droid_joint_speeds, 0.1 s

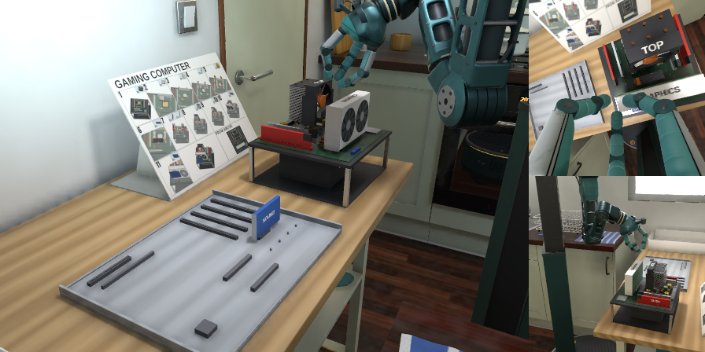R joints 81 -5 143 65 -103 123, 270 -231 277, 41 -18 -90, -91 -18 -38, 21, tips 0 -19 151, 16 9 150, -16 9 151. Torso joints 794. Base. Camera 434 757 488, -1 -91 -41, -100 1 0

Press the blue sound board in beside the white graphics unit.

[-0.23, -0.27, -0.06, 0.14, -0.26, -1.55, 0.99, 0.000, 0.120, -0.059, -0.144, -0.078, -0.082, 0.137, -0.080, -0.082, 0.000, 0.000, 0.000, 0.00]
